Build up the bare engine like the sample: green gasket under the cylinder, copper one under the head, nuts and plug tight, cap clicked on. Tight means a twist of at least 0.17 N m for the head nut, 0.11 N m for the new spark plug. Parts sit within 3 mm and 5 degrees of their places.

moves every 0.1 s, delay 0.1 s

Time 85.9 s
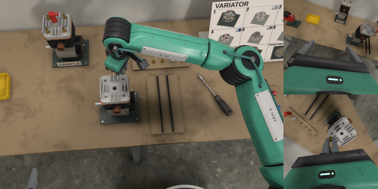C568 R478703352500600500452500412009e568670340 L407685266485564575598500519110e399721168

R501506499
R502505499
hold
R502501500
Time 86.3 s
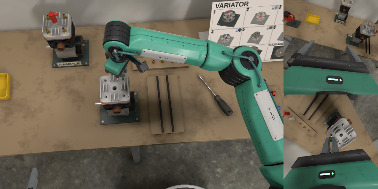C568 R478706352501600500452500412009e568672341 L407685266485564575598500519110e399721167

R501500500
hold
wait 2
R501500500
R501502500
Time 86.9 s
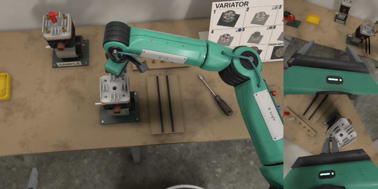C568 R478707352501600500452500412009e568673341 L407685266485564575598500519110e399721167

R500505500
R499505500
R499505500
R501504499
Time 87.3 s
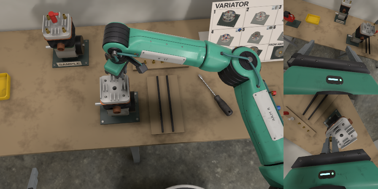C568 R477708352501600500452500412009e568674341 L407685266485564575598500519110e399721167

R502505499
R502505500
R501505500
R501505500
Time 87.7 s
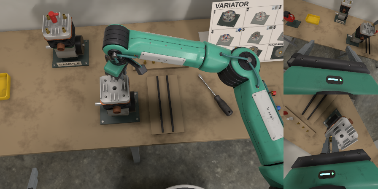C568 R477711352500600500452500412009e568675341 L407685266485564575598500519110e399721167

R502505499
R502504499
R502504500
R501505500
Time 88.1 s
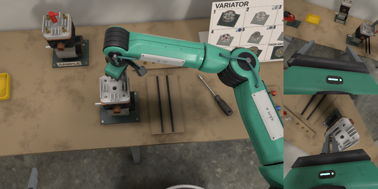C568 R477713352501600500452500412009e568676341 L407685266485564575598500519110e399721167

R501504500
R501499500
hold
hold
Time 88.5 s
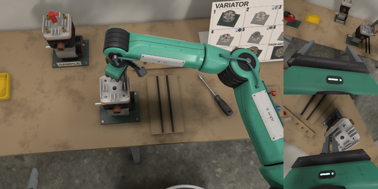C568 R477714352501600500452500412009e568676341 L407685265485564575598500519110e399721167

hold
hold
hold
R501499501501524499500
R501499501501549499500
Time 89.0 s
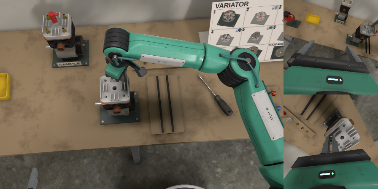C568 R477714352501600500450500413009e568676341 L407685266485564575598500519110e399721167

R501499501501561500500
R501499501501562500500
R502499501501562500500
R502499501501562500500
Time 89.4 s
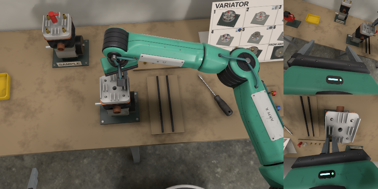C568 R477714352502600499402501481009e567676341 L407685266485564575598500519110e399721167

R502499501501562500500
R502499501501563499500
R502499501500563499500
R502499500500562499500
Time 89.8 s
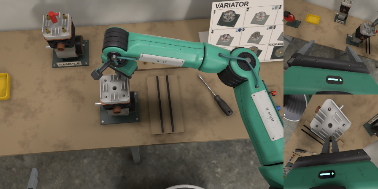C568 R477714352501600499423501564009e568675341 L407685266485564575598500519110e399721167

R502499500501561499500
R502499500501562499500
R503499500501562499500
R503499500500562500500e500494499
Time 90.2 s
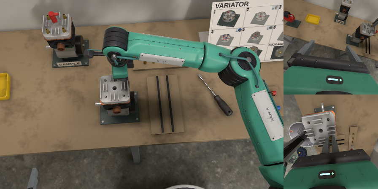C568 R477714352501600499489501599009e568674341 L407685266485564575598500519110e399721167

R503499500500562500500
R502499499500562499500
R502499499500561499500
R502499499500561499500
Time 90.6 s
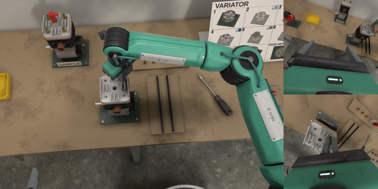C568 R477714352500600499577501563009e569672341 L407685266485564575598500519110e399721168

R502499499500561499500
R502499499500562499500
R502499499501562499500
R502499499501561499500
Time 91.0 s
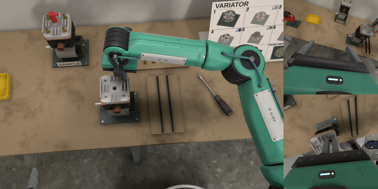C568 R477714352500600500598500480009e569670340 L407685266485564575598500519110e399721168

R501499499500561500500
R501499499500557500500
R501499499500536500500
R501499499500514500500
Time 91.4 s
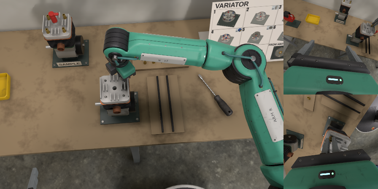C568 R477714352501600500552500415009e569668340 L407685266485564575598500519110e399721168

hold
hold
R501499500500500500514
R501499500500497500508
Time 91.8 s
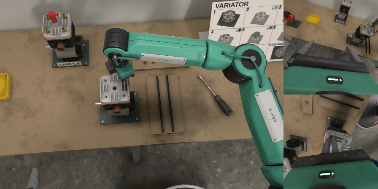C568 R477714352501600500548500412011e569668340 L407685266485564575598500519110e399721168

R501499500500476501500
R502499499500453501500
R502499500500441501500
R502500500500439500500
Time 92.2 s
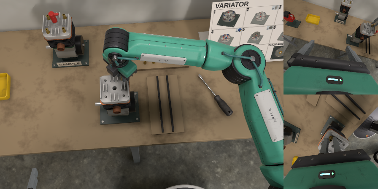C568 R477714352500600500580500440017e569669340 L407685266485564575598500519110e399721168

R501500500500439500500
R501500499500439500500
R502499499499439501500
R502499499499439501500
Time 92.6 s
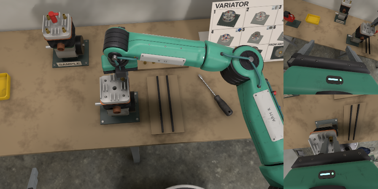C568 R477714352500600500597500523017e569671341 L407685266485564575598500519110e399721168

R502499500500439500500
R501499500500439500500
R501499499500439501500e497502500
R502499499500440501500
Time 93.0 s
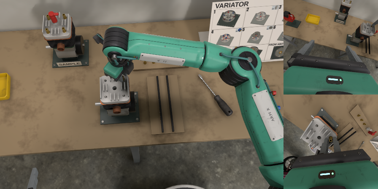C568 R477714352501600499544500590017e568673341 L407685266485564575598500519110e399721168

R502499500500440501500
R502500500499439500500
R501499500499439500500
R501499499500439501500
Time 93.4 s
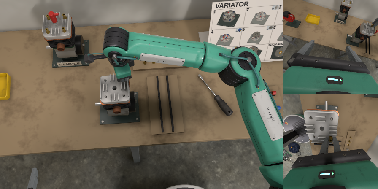C568 R477714352501600499461501592017e568674341 L407685266485564575598500519110e399721167

R502499499500439501500
R503500500500439500500
R502499500499439500500
R501499500499439501500
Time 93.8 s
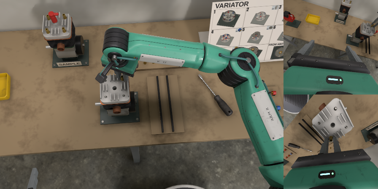C568 R477714352502600500404502528017e568675341 L407685266485564575598500519110e399721167

R501499500500440501500
R502499500500440500500
R502499499500439500500
R501499499500443500483
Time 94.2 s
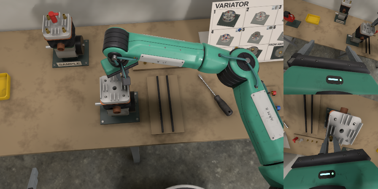C568 R477714352501600500416501445017e568677341 L407685266485564575598500519110e399721167

R501500500500464500500
R501499500500490500500
R502500500500522500500
R502500500500546500500
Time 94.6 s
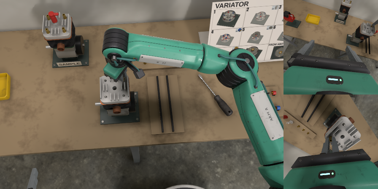C568 R477714352501600501443501418009e567677341 L407685266485564575598500519110e399721167

R502500500500558500500e499496499
R502500500500560500500
R502500500501561500500
R502500500501560499500
